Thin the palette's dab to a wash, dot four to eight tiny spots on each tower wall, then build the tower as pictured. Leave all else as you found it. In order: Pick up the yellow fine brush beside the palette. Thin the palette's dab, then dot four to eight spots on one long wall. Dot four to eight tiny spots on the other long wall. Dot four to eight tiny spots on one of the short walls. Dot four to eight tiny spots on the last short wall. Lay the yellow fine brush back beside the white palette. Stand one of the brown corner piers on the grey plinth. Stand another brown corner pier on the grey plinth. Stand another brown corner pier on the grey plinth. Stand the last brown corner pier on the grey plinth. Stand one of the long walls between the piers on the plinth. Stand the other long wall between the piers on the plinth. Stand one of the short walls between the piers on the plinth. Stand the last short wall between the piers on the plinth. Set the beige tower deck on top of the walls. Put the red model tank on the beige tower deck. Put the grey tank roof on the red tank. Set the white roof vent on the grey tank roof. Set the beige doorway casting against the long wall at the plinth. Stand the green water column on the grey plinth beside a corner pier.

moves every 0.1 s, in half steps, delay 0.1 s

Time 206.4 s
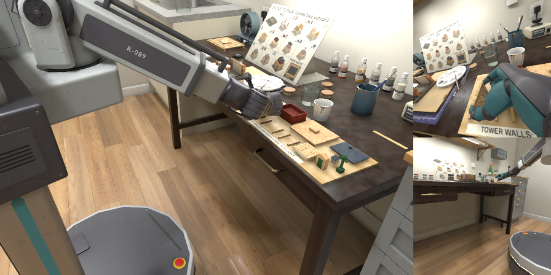C533 R548619482475553581596500529033t516509622i515582623m507533570r492529564l483531557e513583430

hold
Rt499512498
R501502503t498511499i501486500
R501500503t499505500i500494500r500500499
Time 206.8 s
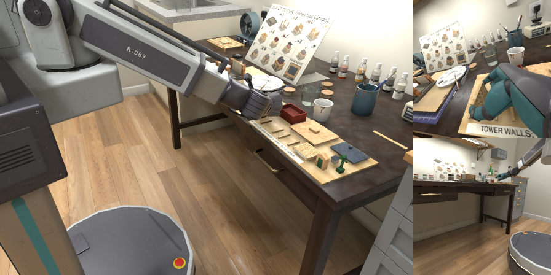C533 R548619482475553581596500529033t517509622i515583623m507533570r492529564l483531557e513584430

Rt500499500i500501500r500500501
Rr499500500
Rr500500499
Rt500499500i501500500r500500499
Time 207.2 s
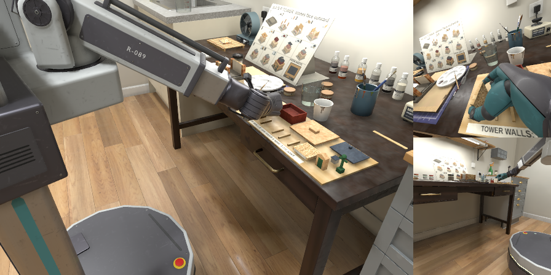C533 R548619482475553581596500529036t517508622i515585623m507533570r492529564l483531557e513584430

Rt500498500i500501500
R502498501t500495500i500504500
R503496499t500497500
R502490496t499498500m500501506r500500503l500500504
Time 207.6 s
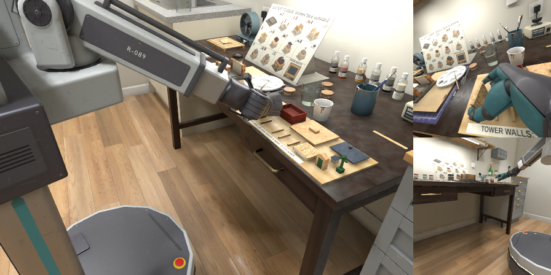C533 R548619482475553581596500529039t517506622i515586623m507533570r493529564l483531557e513583430

R503482493t499500500i500502500m500502509r499499506l500501508
R505472489t499501500m500502509r499501509l500500506
R506466485t499501500m500502508l500501509
R505468487m499502507l500501506
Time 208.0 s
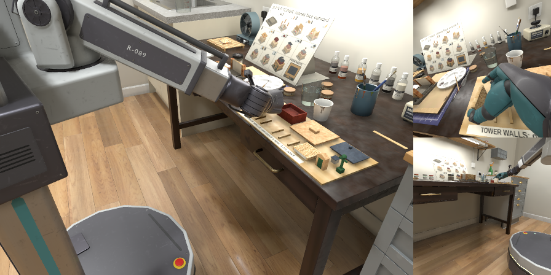C533 R549615480475553581596500529043t516504622i515589622m507534578r492529571l482531563e513580429

R504476491m499501506r500501503l500501505
R504486495m500501504r500501503
Rl500501502
Rl500501502
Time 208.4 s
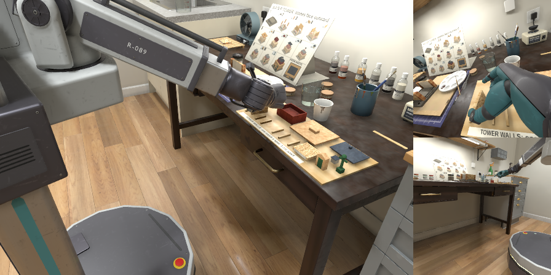C533 R550610478475553581596500529043t515504622i515590622m506536585r492531576l482531568e513576427

Rm500500501
hold
Ri500499500
R501498503495506502500t500504500i500495501
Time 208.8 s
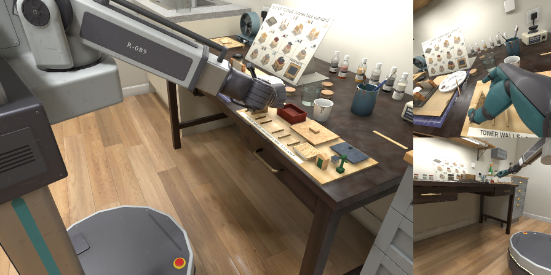C533 R550610478475553581596500529044t515504622i515590622m507536587r492531578l482532570e513576427

R503496503491512505500t500507500i500492501
R512494507483524510500t500510500i500490501
R524496510475534513500t500509499i500489500
R533494514469544517500i500491500
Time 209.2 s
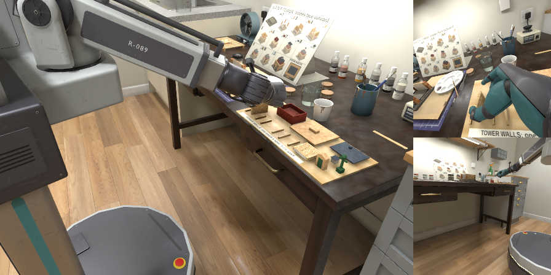C533 R551609478480557579598506520034t515511622i516582623m506536587r492531578l482532570e511572430

R538494518464552519500t499504500i499493500
R531494524462556519500t499505500i499494500
R521494526462554519500t500507500i500494499
R499496523462554519500t500508500i500495500
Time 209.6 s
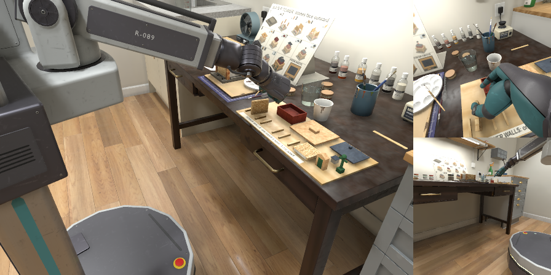C533 R558609481497574567596520483021t515518622i515572623m506536587r492531578l482532570e508561445

R482498516462556519500t500505500
R466498508459556520500t500506499i501491499m500500499r500500499
R459498500458558522500t500499500i500501500m499500500r499500500
R461500499458558522500t500502500i500502500
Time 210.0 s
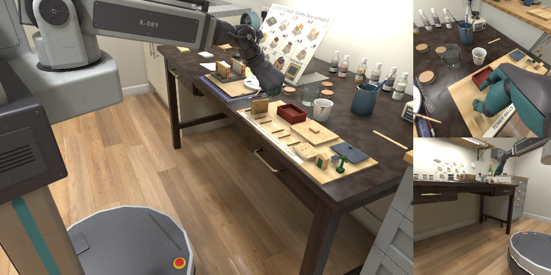C533 R555609484507590544579522442010t515526622i515565623m506536587r492531578l482532570e505554465

R470500500458556522500
R483502504461552521500
R493502506466546518500m501500500
R499502508477534514500t500501500
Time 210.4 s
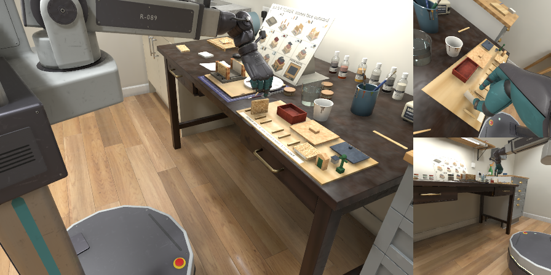C533 R548609483506599514547509412009t515527622i515567623m506536587r491531578l482532570e508552484

R500502504485522511500
R501502503491512507500
hold
hold
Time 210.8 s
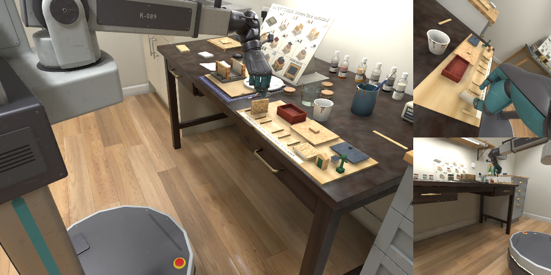C533 R548609483501600501530501405009t515528622i515567623m507536587r491531578l482532570e516554493

hold
hold
hold
R500506500500502500500
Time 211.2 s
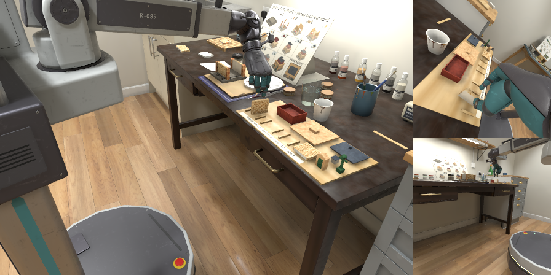C533 R548609483500600500529500404009t515528622i515567623m507536587r491531578l482532570e516554494

R500514500
R500522500500504500500
R501528498500504500500
R499530497
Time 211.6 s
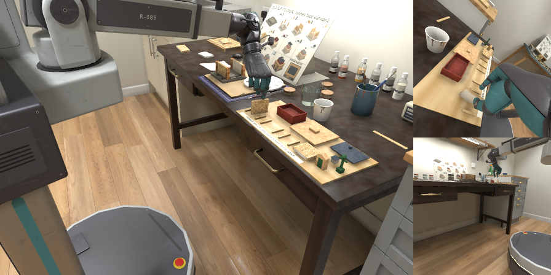C533 R548612483500600500528500404009t515528622i515567623m507536587r491531578l482532570e516556494

R498528499500502500500
R500518500
R502512501
hold
